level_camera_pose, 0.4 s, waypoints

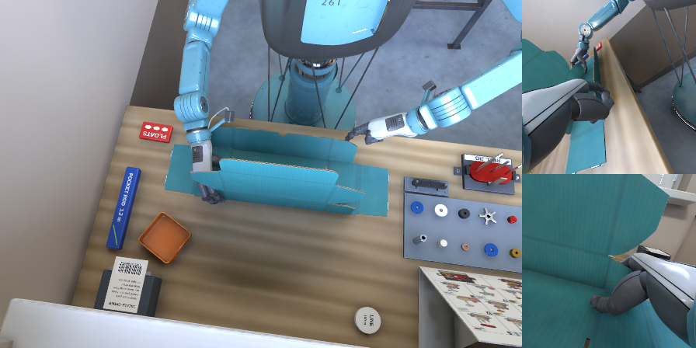R -98 951 297, 46 80 -39, -28 -29 -92, 42, tips 26 22 123, 21 79 125, 4 79 125. L 293 926 420, -5 100 0, 99 5 9, 0, tips 33 -78 95, 28 -110 121, 5 -40 64. Base. Camera 969, 0 94 33, 100 0 0
R475738324546580461472471408042t500500500i500500500m500500500 L573732355495600500599505509000t500500500i500500500m500500500 B500500500

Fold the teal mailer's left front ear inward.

R475741324545582464473474407051t489491501i500499500 L571730342495600500599505509000
